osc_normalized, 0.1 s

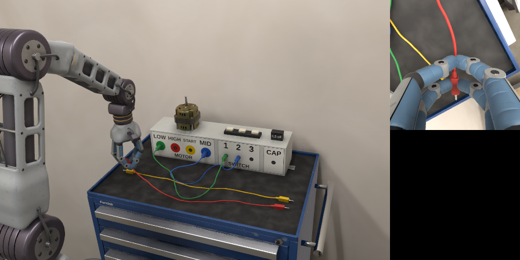R 709 -10 84, 0 0 -100, -83 56 0, 0, tips 19 -3 146, 18 5 148, -18 10 145, -18 -11 146. Camera -199 -690 737, 81 39 -44, 40 -91 -6

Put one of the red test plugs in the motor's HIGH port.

[0.078, -0.053, 0.017, -0.007, -0.007, -0.208, 1.00, 0.000, 0.000, 0.000, 0.000, 0.000, 0.000, 0.000, 0.000, 0.000, 0.000, 0.000, 0.000]
